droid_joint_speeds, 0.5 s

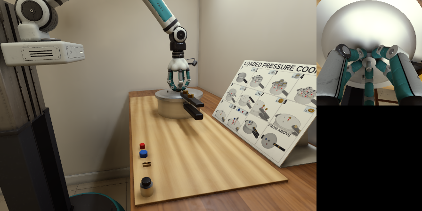R joints -5 48 94 0 38 135, 630 47 136, 0 0 -100, -65 -76 0, 26, tips 0 -22 146, 20 -7 146, 12 17 146, -13 17 145, -21 -7 146. Torso joints 862. Base. Camera 375 -828 328, 16 94 -30, 98 -18 -4

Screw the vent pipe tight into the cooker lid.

[0.00, 0.00, 0.00, 0.00, 0.00, -1.91, 0.80, 0.000, 0.000, 0.000, 0.002, -0.001, 0.000, 0.003, 0.002, -0.001, -0.001, 0.000, 0.001, 0.000, 0.001, 0.001, 0.000, 0.000, 0.000, 0.000]
